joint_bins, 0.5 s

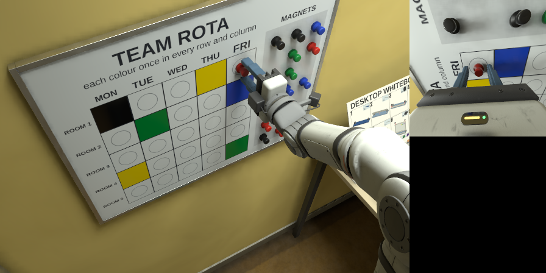R joints -1 8 126 -26 -46 -71, 658 82 1307, 94 33 -1, -1 0 -100, 42. Torso joints 576. Camera 19 246 1880, 63 -5 -78, -13 -99 -4

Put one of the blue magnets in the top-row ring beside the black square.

168 123 127 75 117 165 82 128
